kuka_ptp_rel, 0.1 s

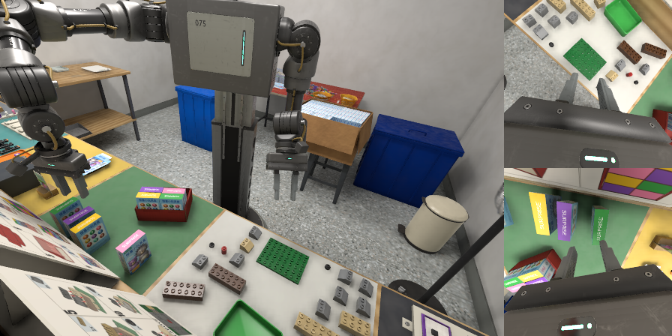R joints 92 33 -116 90 -65 2 -37, 545 -286 132, -1 0 -100, 8 -100 0, 43. L joints -6 2 5 140 -21 -99 -151, 423 286 159, 57 13 -81, 23 -97 0, 36. Torso joints 813. Base. Camera 935 256 592, -81 -11 -57, -20 98 8

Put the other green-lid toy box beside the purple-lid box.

R: PTP_REL {A1 -0.22, A2 0.75, A3 0.52, A4 -0.46, A5 0.11, A6 -0.32, A7 2.17}
L: PTP_REL {A1 -0.02, A2 0.01, A3 -0.03, A4 0.05, A5 -0.07, A6 -0.02, A7 0.09}
